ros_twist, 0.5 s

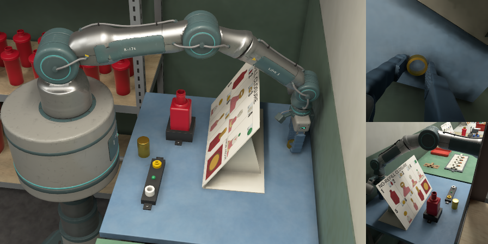R 764 69 817, 0 15 -99, -3 99 15, 41. Base. Camera 393 -1212 1955, 0 77 -64, 100 0 0

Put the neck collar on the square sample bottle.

twist: {linear: {x: -0.002, y: 0.000, z: 0.041}, angular: {x: 0.00, y: 0.00, z: 0.00}}
gripper: {position: 0.038}
cmd_vel: {linear: {x: 0.000, y: 0.000}, angular: {z: 0.000}}
